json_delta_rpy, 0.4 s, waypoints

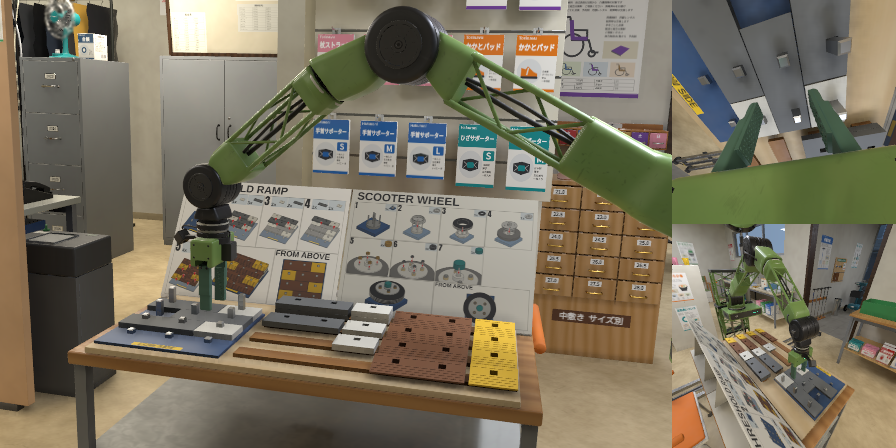R 1039 -114 61, 0 0 -100, 1 -100 0, 60. Base. Camera 491 1097 478, 23 -95 -19, -97 -24 3

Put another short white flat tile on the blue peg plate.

{"arm": {"position": {"x": -140.3, "y": 19.4, "z": 20.1}, "grip": 0.67}}
